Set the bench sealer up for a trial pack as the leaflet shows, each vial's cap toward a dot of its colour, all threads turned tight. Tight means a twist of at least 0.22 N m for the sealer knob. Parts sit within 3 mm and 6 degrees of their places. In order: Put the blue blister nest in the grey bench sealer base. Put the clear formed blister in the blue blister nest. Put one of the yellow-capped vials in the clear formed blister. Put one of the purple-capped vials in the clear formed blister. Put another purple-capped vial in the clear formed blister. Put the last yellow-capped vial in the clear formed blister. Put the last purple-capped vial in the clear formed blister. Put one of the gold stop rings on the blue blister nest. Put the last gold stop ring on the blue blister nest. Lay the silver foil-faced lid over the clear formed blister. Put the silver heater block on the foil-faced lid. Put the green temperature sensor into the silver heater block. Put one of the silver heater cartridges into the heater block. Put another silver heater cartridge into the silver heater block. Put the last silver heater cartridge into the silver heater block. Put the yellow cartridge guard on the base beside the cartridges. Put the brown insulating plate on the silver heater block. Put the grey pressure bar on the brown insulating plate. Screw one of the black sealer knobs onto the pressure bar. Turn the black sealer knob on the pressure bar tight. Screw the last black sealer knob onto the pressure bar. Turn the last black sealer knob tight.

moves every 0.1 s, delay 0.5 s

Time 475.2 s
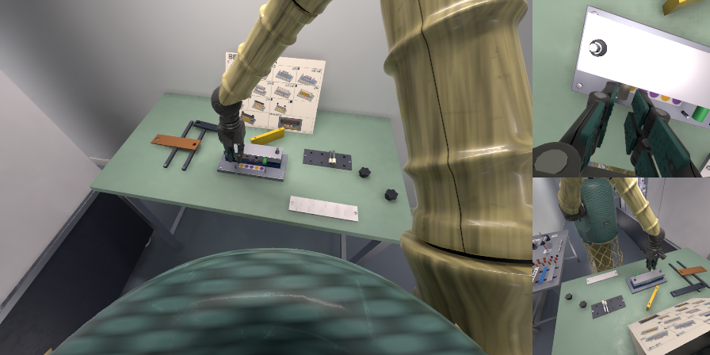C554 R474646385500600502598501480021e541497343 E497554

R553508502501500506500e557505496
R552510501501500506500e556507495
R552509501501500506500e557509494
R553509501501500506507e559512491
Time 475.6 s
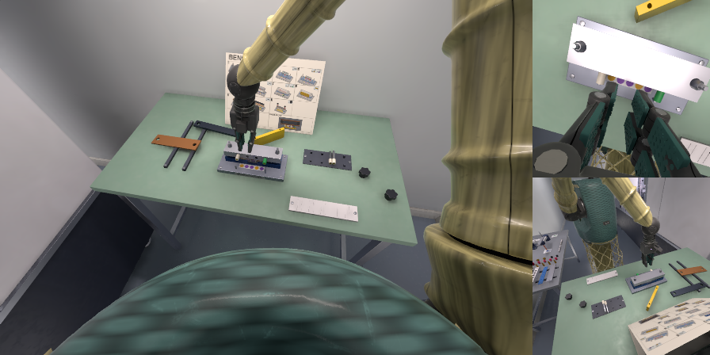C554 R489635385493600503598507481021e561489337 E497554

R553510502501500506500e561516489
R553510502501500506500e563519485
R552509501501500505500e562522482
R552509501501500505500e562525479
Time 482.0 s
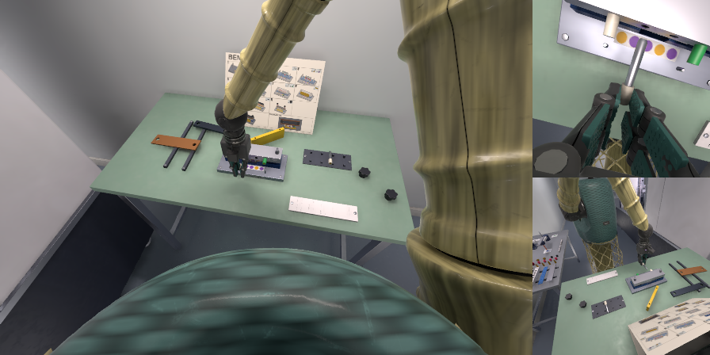C554 R478651368500600500598500480013e536492338 E497554

hold
R501500504
R502500507
R502499509e509504505
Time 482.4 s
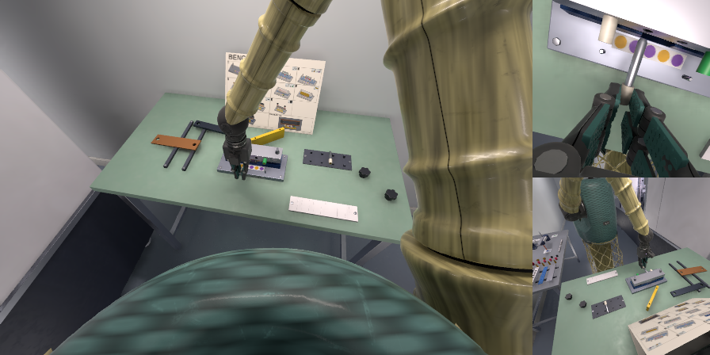C554 R479654369500600500598500480013e534494339 E497554

R502499510
R502500513
R502500516
R503500518
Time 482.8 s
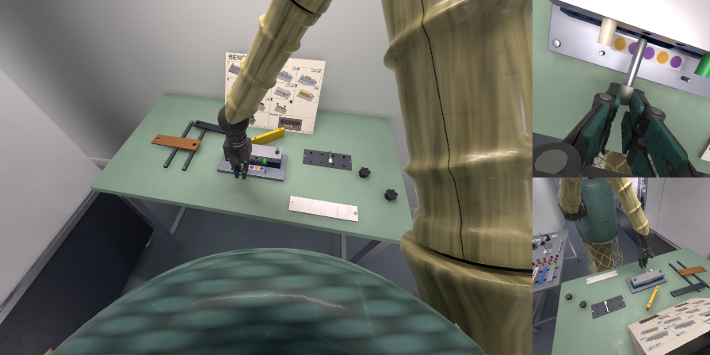C554 R479654371500600500598500480013e535495340 E497554

R503500518501500501500
R503500516
R502500511
R501500506
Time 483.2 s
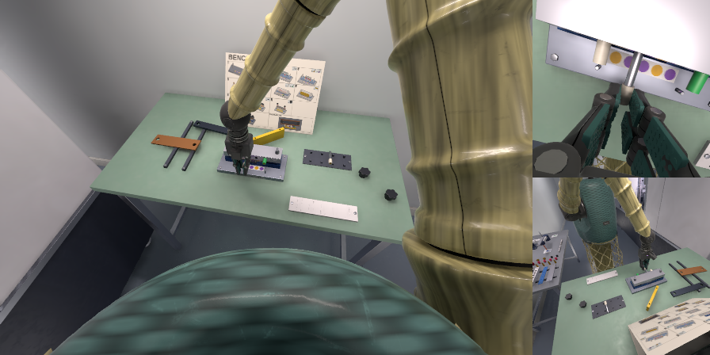C554 R480654376500600500598500480013e539497342 E497554

hold
hold
R500500500
hold
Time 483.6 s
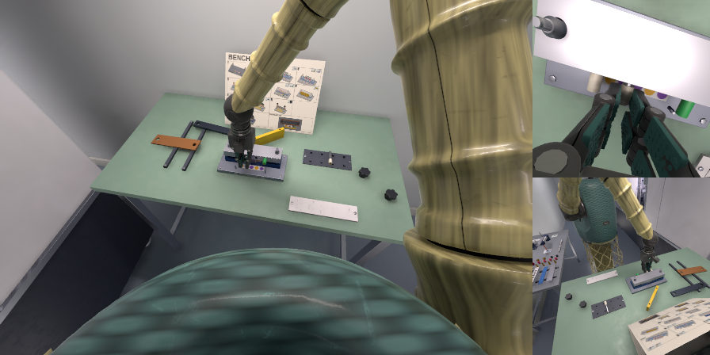C554 R482655383499600501598501480013e542499344 E497554

hold
hold
R500500500500500500510
R500500500500500500508
hold
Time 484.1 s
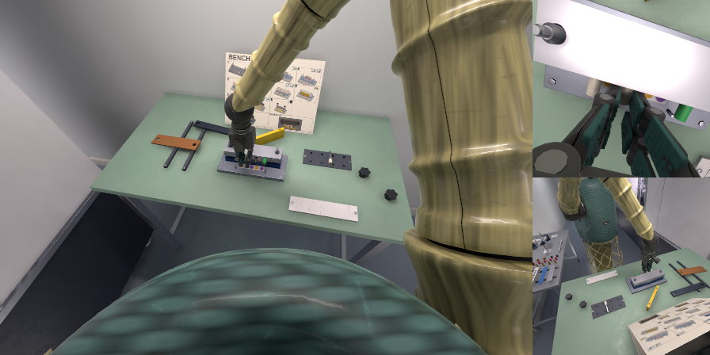C554 R482655383499600501598501480013e542500345 E497554

hold
R500496500
R500486501
R501474501
R506464501
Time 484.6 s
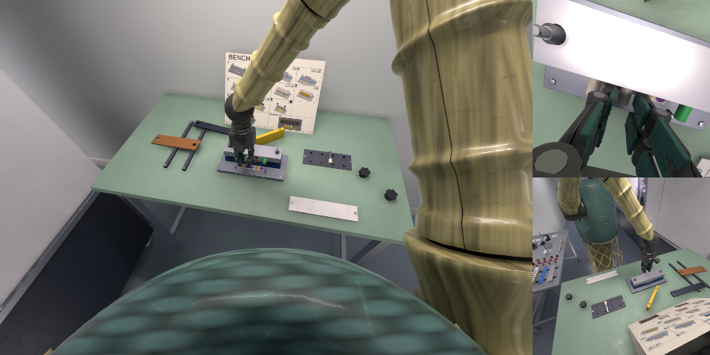C554 R482655383499600501598501480021e542500345 E497554

R515460501e530479486
R530466502e539482487
R543478504e542487489
R550493505e541494493
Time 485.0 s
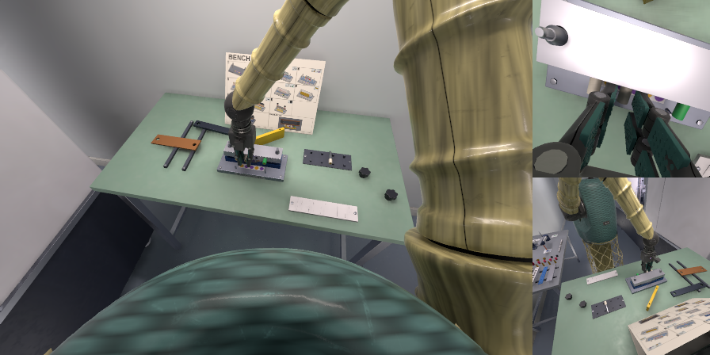C554 R482651383499600501598501480021e544496342 E497554

R551504504e538500497
R552509504e536503498
R552511504500499499507e535504498
R552511504
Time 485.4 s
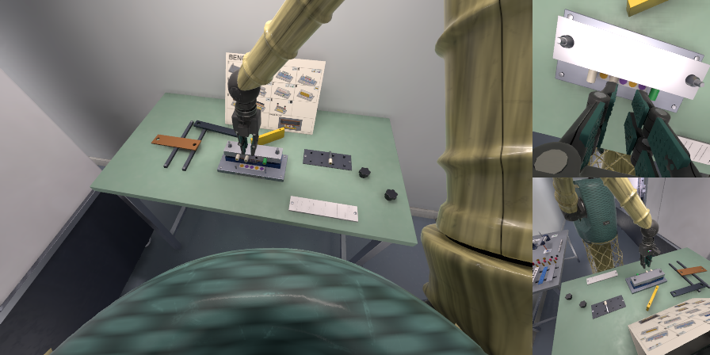C554 R491635384499600501598501480021e559488336 E497554

R551510504
R551510505e536507495
R552510505
R552511504500499500500
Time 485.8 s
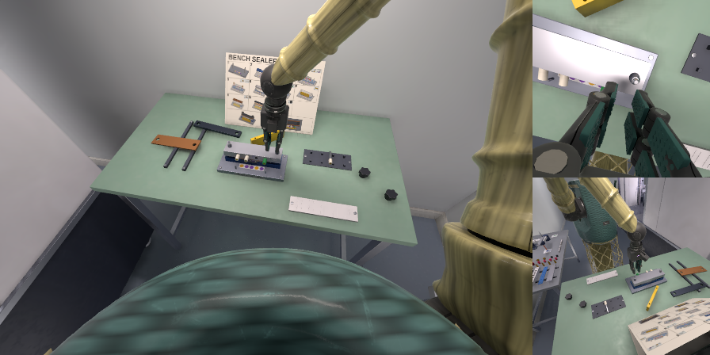C554 R514637386499600501598501480021e576488334 E497554

R550511504
R547513504e531512495
R542517504e527514498
R534522503e518516503
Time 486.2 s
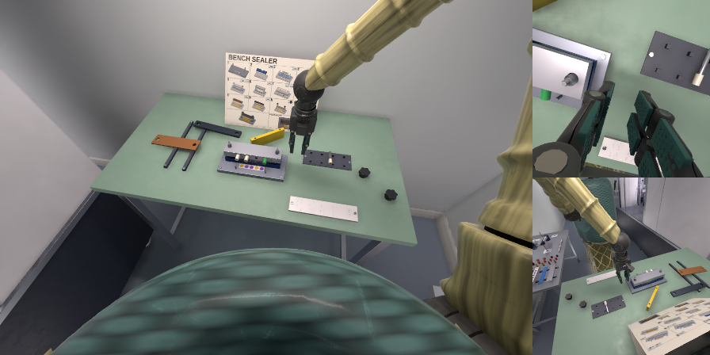C554 R537642388499600501598501480028e592491332 E497554

R524523502e509515506
R512521501500500499500e501512509
R503515500
R500507500
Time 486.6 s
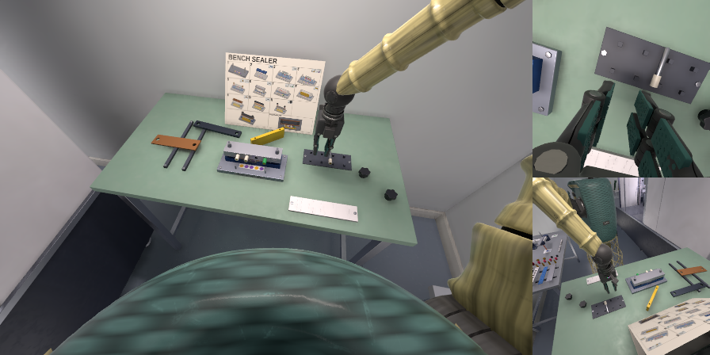C554 R558648389499600501598502481028e606497330 E497554

hold
hold
R500508499498500500483
R501516499496501501480
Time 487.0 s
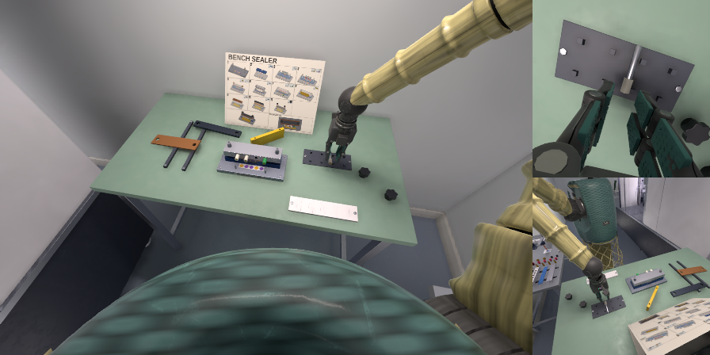C554 R567657390499600500598501482028e609502333 E497554

R502518499496501501500
R501514499
R499506493499500500500
R497501487
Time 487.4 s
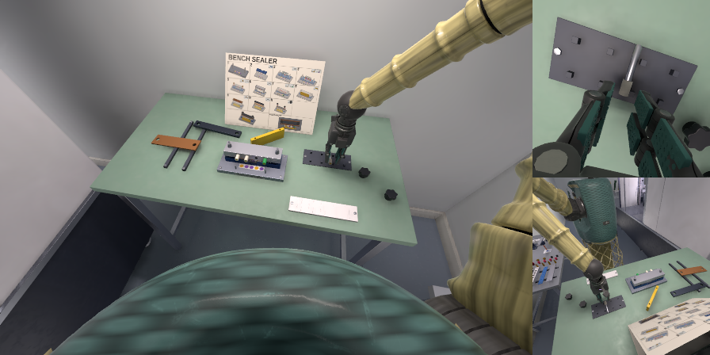C554 R567659390499600500598501482028e608504334 E497554

R497501485e498496498
R498501488e499496498
R499499493e500497498
R499498497500500500521e501499498
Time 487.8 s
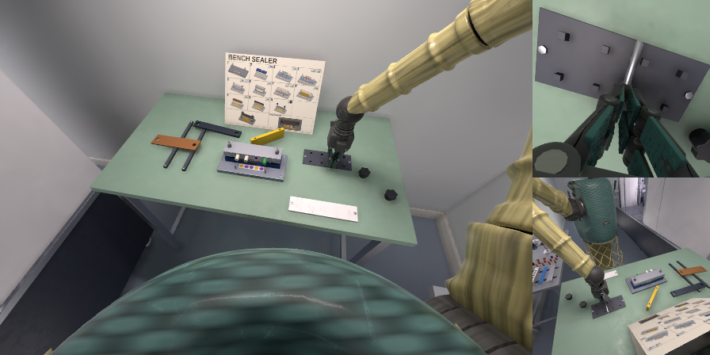C554 R567665389498600496598501481007e609508336 E497554

Re501500499
hold
hold
R500500500
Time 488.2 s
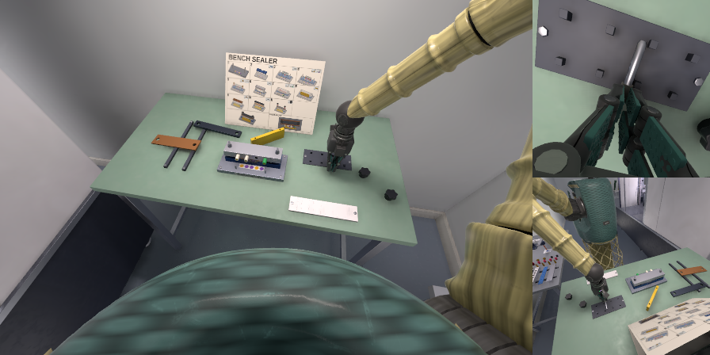C554 R566665384498600496598501481007e608506336 E497554

R500502500
R500505499
R500507499
R499506500
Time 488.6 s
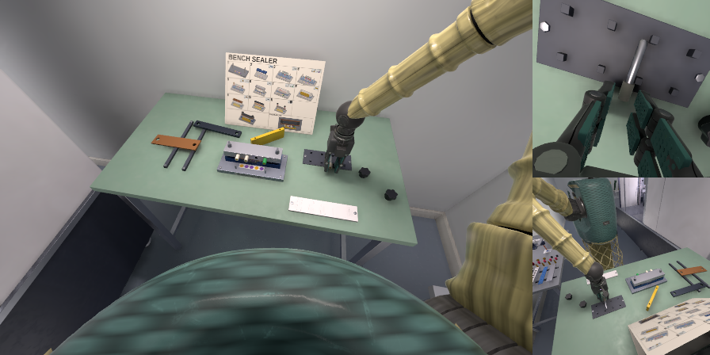C554 R566665383498600496598501481028e608506335 E497554

hold
hold
hold
R500500500500500500481
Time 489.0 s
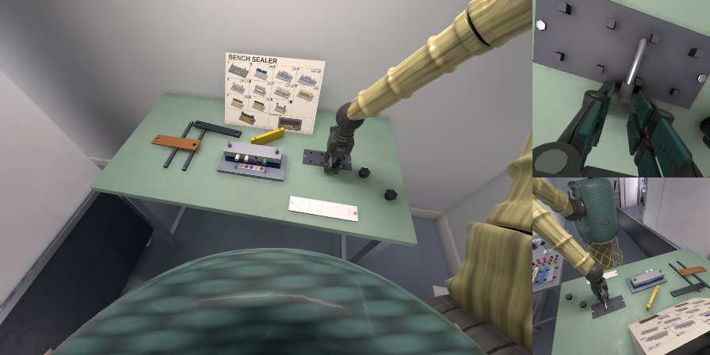C554 R567667383498600496598501481028e608507336 E497554

R500500500
hold
hold
R499494500
R499484500
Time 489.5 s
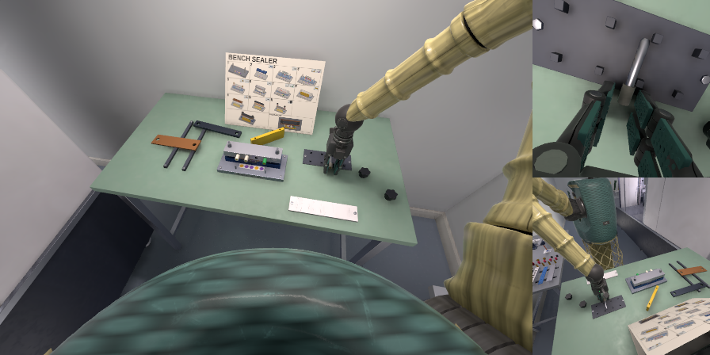C554 R566668383498600496598501481028e608507337 E497554

R495473498
R487464496e501478483
R475463493e492476486
R463468491500500499500e481477492
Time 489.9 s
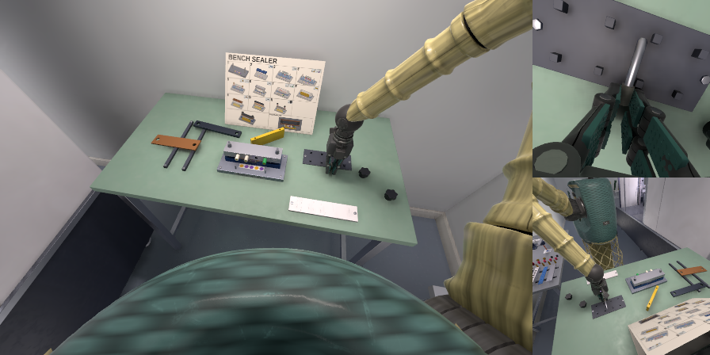C554 R566667383498600496598501481013e608507337 E497554

R455477489e471480498
R451484488500500500500e465483502
R449489486501500500500e462486504
R449490487
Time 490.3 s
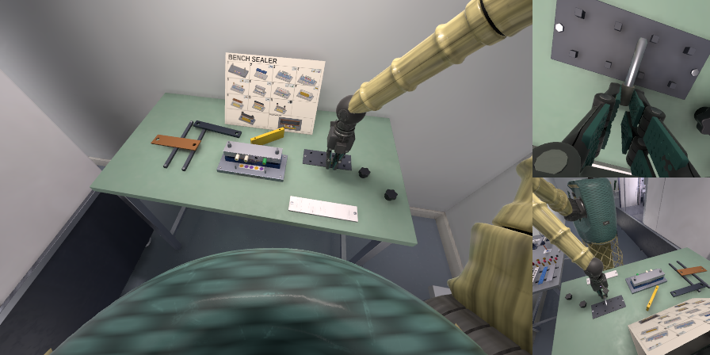C554 R563655382498600496598501480013e607498330 E497554

R449491487
R449491487501501501500
R449491487e461491501
R449491487501500500500e464493500
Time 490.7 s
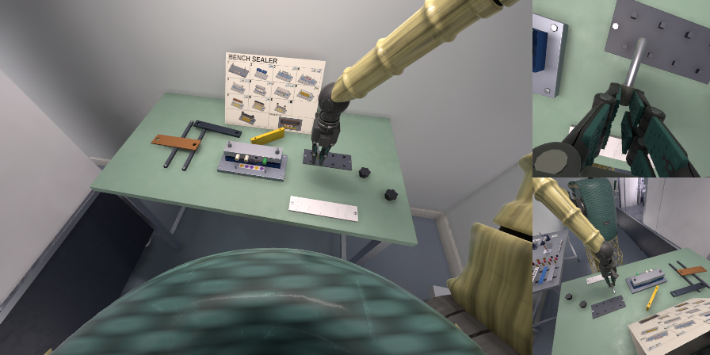C554 R543646378499600497598500481013e592490331 E497554

R450492487
R451493487
R453496488501500501500
R457501489e464500500
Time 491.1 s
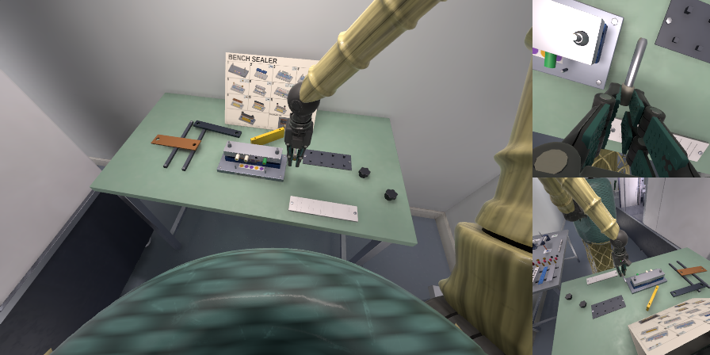C554 R521642372499600498598500480013e573484331 E497554

R467510492e470506505
R482520497e475512509
R494526501e481515512
R500526504e486516512
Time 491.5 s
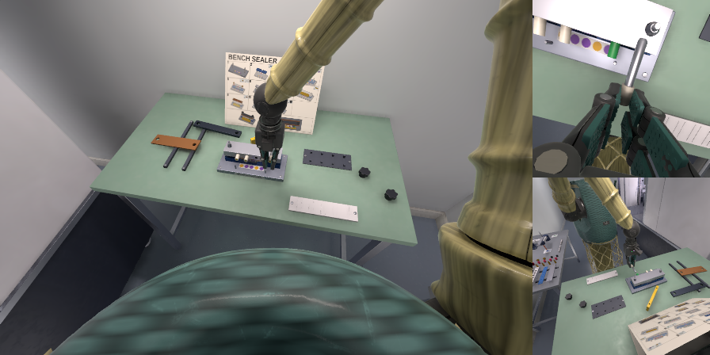C554 R499638367500600499598500480013e555482331 E497554

R501523505e489515511
R502519506e491513509
R501512505e494508506
Re497503502
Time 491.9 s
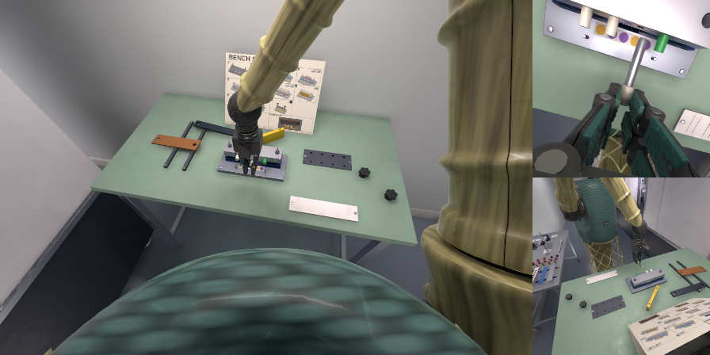C554 R487645365500600500598500480013e544486334 E497554

R500500500
hold
R500500500
R501501502500501500500
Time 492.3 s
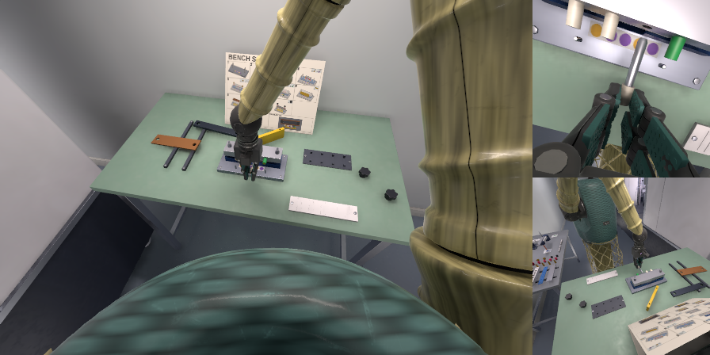C554 R488654367499600500598501480013e540492339 E497554

R502501505
R502500507500501500500e505504504
R502500509e506504504
R502500511e506505504
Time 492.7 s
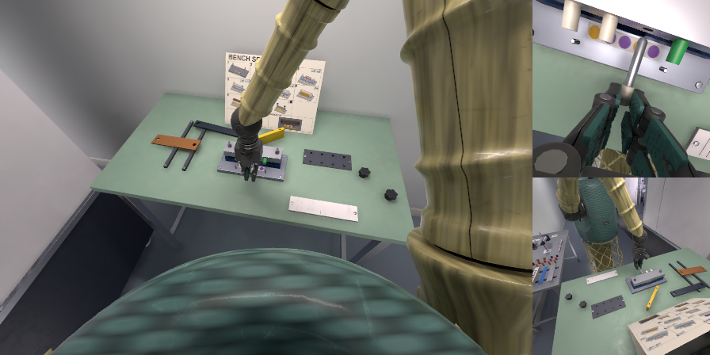C554 R488654367499600500598501480013e540492339 E497554

R502500515e508506505
R503500517e510507507
R504500518e510507507
R503500517e508506505
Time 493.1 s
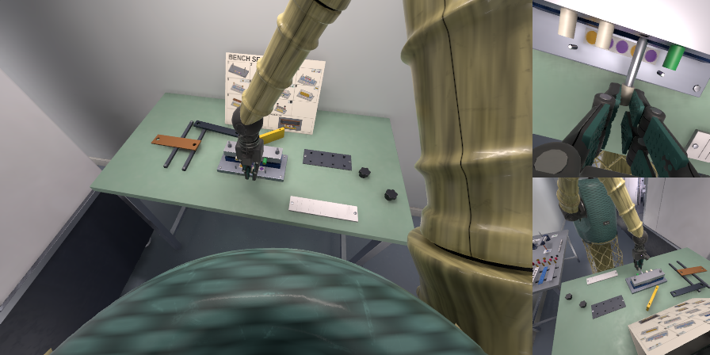C554 R488655370499600500598501479013e542493340 E497554

R502500514e506506504
R501500509e504504503
R501500504e501501501
hold
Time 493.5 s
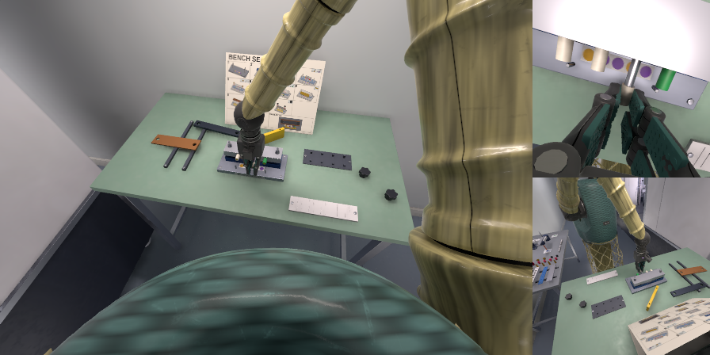C554 R490655376499600500598501479013e546496343 E497554

hold
hold
R500500500500500500510
R500500500500500500508
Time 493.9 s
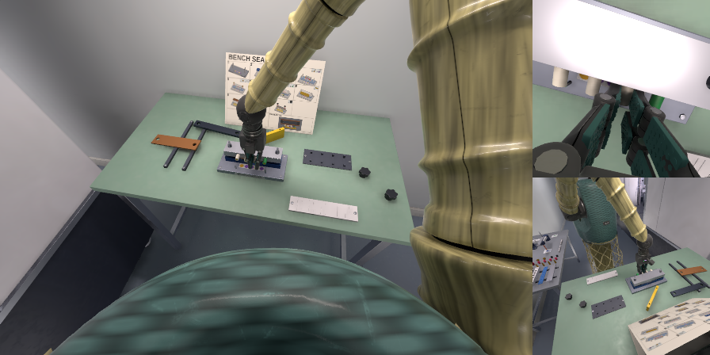C554 R491655381499600500598501479013e548498344 E497554

hold
hold
R499494500
R499483500e509491494
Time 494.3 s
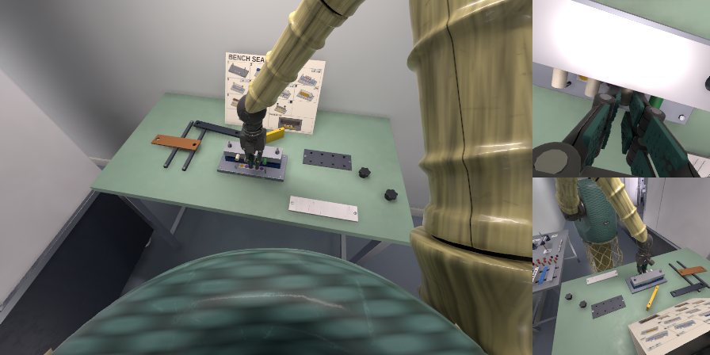C554 R491655381499600500598501479014e548498344 E497554

R501472503500496500500e519487492
R502462507500488500500e529488492
R503465513500479500500e534496497
R504478519500471500500e534509505
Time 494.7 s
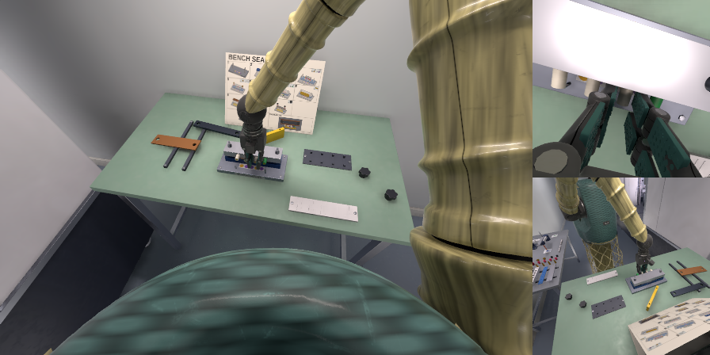C554 R491654381499600500598501479021e548497343 E497554

R504493523500467500500e531520512
R504501524500465500500e527525515
R504505523500465500505e523527516
R503505522501465500500e521527515
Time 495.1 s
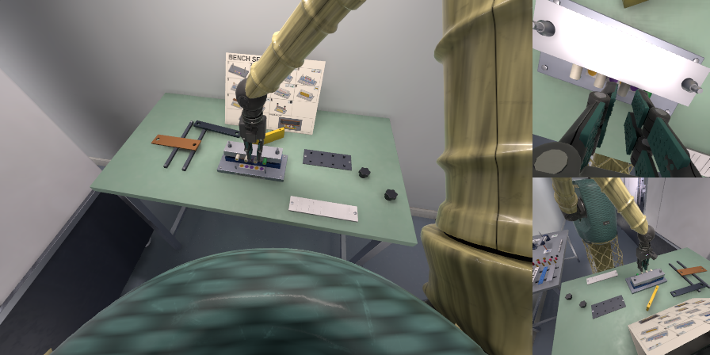C554 R491640385499600500600501496021e559493341 E497554

R504505522501465500500e519526513
R504505522501466500500e517525511
R504505523501466500500
R504505522501465500500
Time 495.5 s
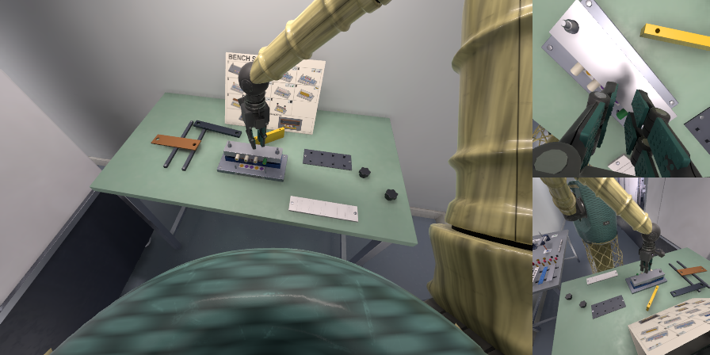C554 R493639394499600500589501546023e571503346 E497554

R504505522500465500506e513525509
R504505522500465500500e512526509
R504506523501466500500e510524508
R504505523501466500500
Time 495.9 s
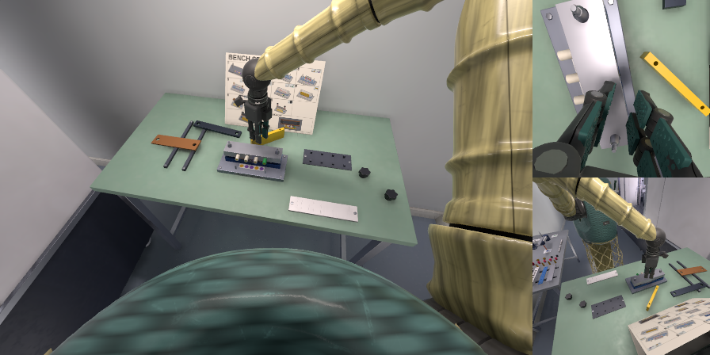C554 R495641404499600500554500584026e579514351 E497554

R503507520501468500500
R503509518501471500500
R502512514500477500500e503520506
R502514510500486500500
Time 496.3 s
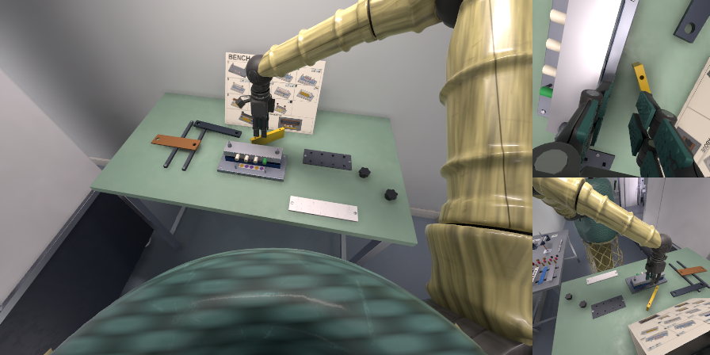C554 R498643414499600500505500600032e583525355 E497554

R501513505501493500500
R500506501
hold
hold
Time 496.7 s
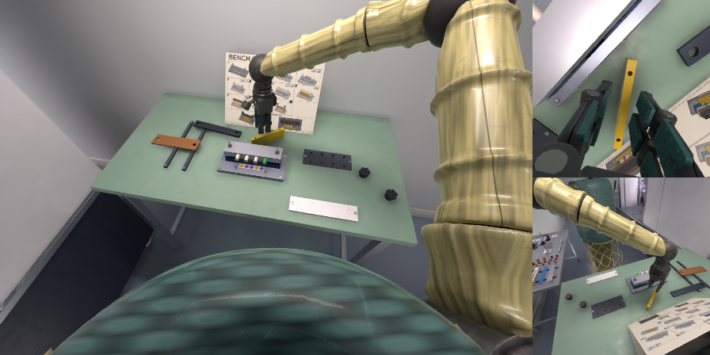C554 R499647422499600500463500593032e585534358 E497554

hold
R501509500
R502517500499500499500
R502518500
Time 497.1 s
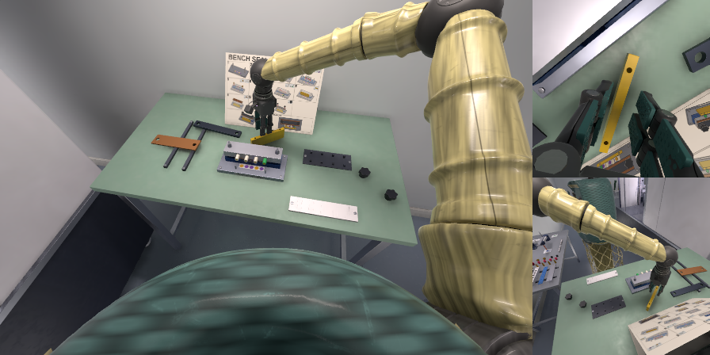C554 R500651423499600501457499590032e585536359 E497554

R500514500
R500508499
hold
hold
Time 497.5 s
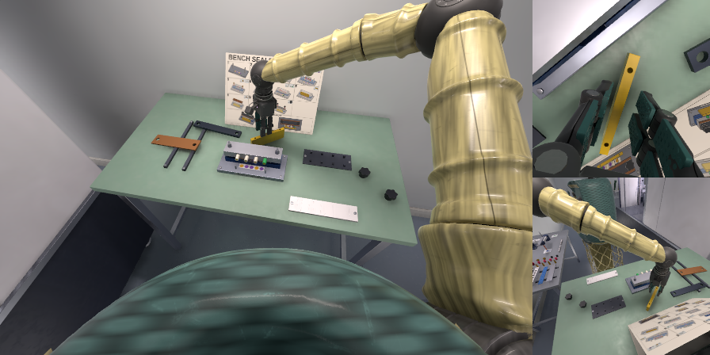C554 R500654423500600500457500590032e584538360 E497554

hold
R499500500500500500476
hold
hold
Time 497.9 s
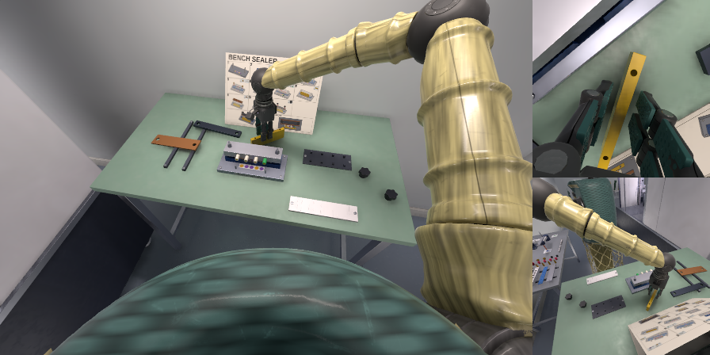C554 R500658423500600500457500590032e583540360 E497554

hold
hold
hold
R500498500
R500489500e504497498
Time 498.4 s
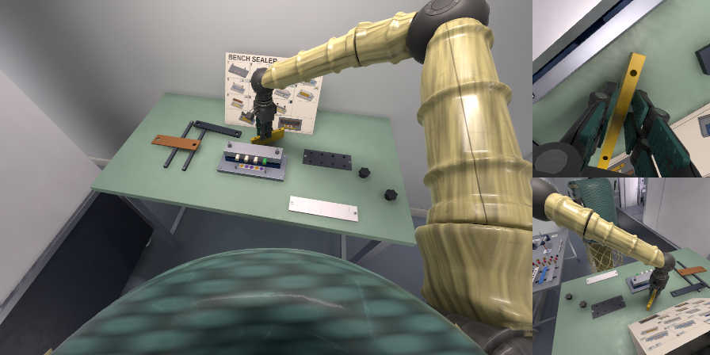C554 R500658423500600500457500590014e583540360 E497554

R499477499e506490496
R498464495500502500500e506478492
R496456489500505500500e506472490
R491456478500509500500e504468488
R486461469500513500500e501466487
R483472462500517500500e496469488
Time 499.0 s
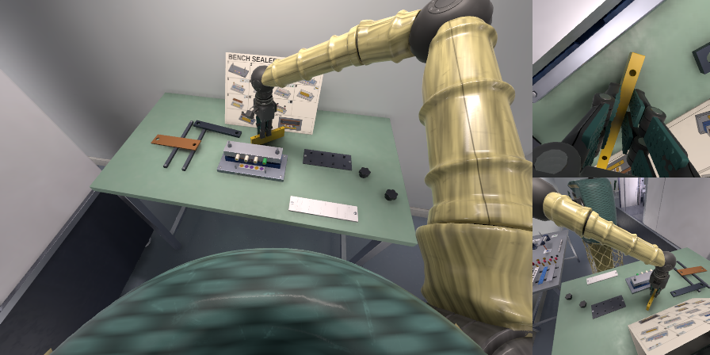C554 R500654423500600500457500590014e584538359 E497554

R482481458499518500500e493472489
R482488457499519500500e490474490
R482490458500519500500e488475490
R482495459500518500500e486478491
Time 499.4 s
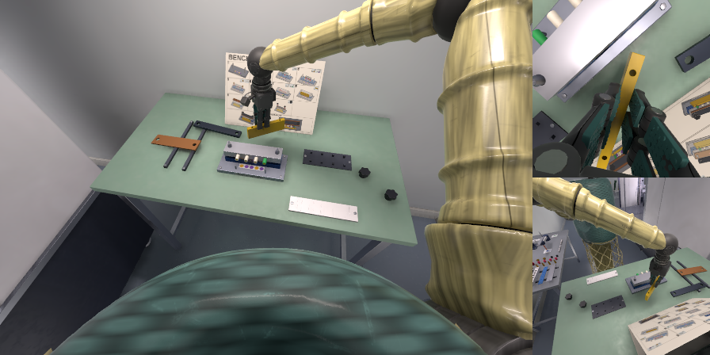C554 R496636415500600501470499595014e586525354 E497554

R483501461499517500500e484482493
R486511468499514500500e483490498
R489521476499511500500
R494523487
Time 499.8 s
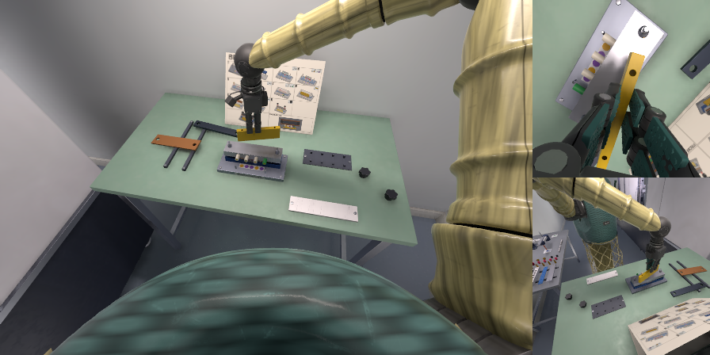C554 R488630397499600501497499600014e582512349 E497554

R498519495500502500500
R500510499
hold
hold
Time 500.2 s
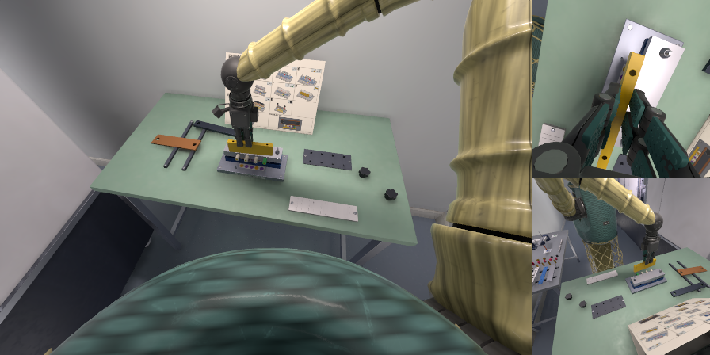C554 R482634383499600501519500598014e575507348 E497554

R500505500499500500500
R500511500
R500516500
R500517500e496511506
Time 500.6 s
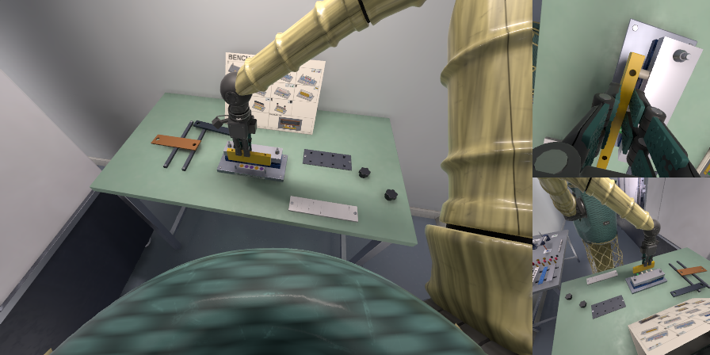C554 R482640382499600501521500598014e572509350 E497554

R499518499
R499517500
R500513500
R500509500
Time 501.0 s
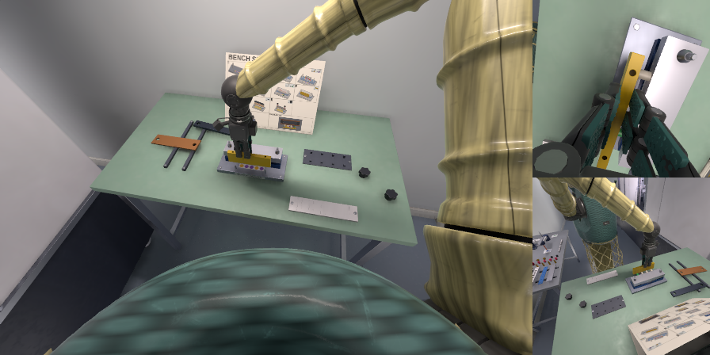C554 R482644382499600499521501598014e571511351 E497554

R500505500
hold
hold
R500500500500500500510
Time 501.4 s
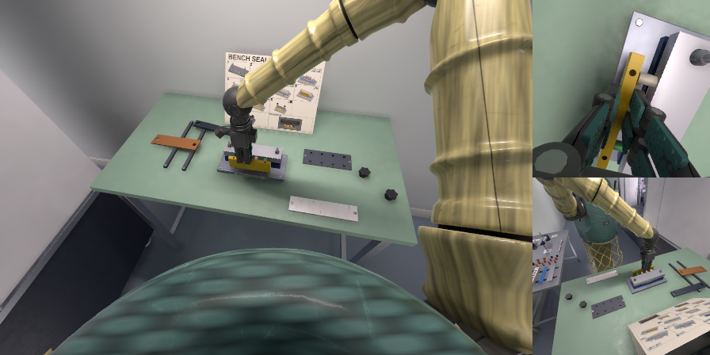C554 R482651382499600499520501598014e569515353 E497554

R500500500500500500507
hold
R500501500
R500499500
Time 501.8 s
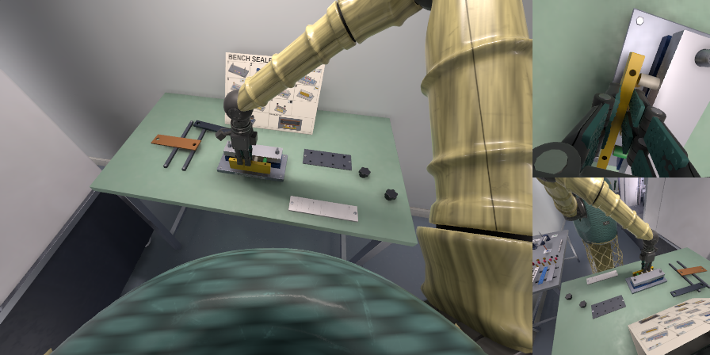C554 R482652382499600500520500598014e568516354 E497554

R499491500
R498480500e506493496
R491470503
R483466508500501500509
